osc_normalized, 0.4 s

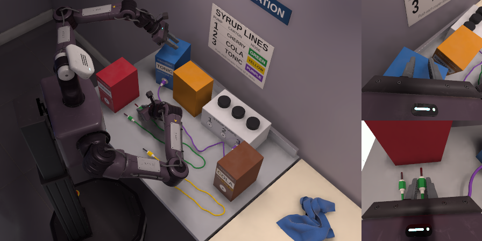R 351 183 46, -29 73 -62, 93 38 0, 19. L 588 338 250, 66 -34 -67, -46 -89 -1, 30. Base. Camera 20 -1035 1704, 24 53 -81, 93 -38 2

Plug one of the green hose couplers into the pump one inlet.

[0.233, -0.252, 0.160, 0.022, -0.004, -0.407, 0.99, 0.171, -0.503, 0.008, 0.057, 0.095, -0.264, -0.41, 0.000, 0.000, 0.000]
